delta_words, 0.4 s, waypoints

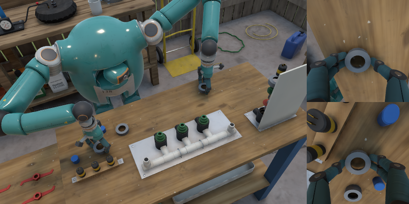R -302 847 540, 1 100 0, -86 1 51, 55, tips 0 -37 146, 12 34 147, -12 35 147. L 187 848 864, -1 100 0, 13 0 -99, 54, tips 0 37 145, 12 -34 147, -12 -35 147. Base. Camera 1725, -6 73 68, 100 9 0

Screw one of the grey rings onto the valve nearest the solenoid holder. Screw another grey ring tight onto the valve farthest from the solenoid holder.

R right 33 up 79 away 2 ccw 2 close 19t500537486i500473492m500473492 L left 5 up 77 near 30 ccw 25 close 19t500464487i500527493m500527492 B500500500
